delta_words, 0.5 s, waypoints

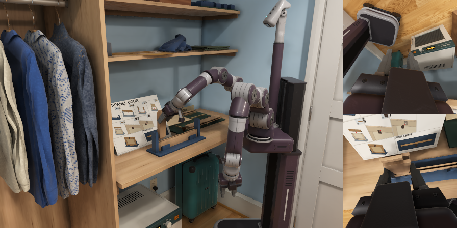R -45 442 1422, -48 72 50, 72 0 70, 49. L 258 698 1086, 3 94 33, -100 6 -7, 40. Base. Camera 1514, 0 28 96, 100 1 0

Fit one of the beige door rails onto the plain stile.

R left 12 down 16 near 12 tipaway 0 close 10 L right 0
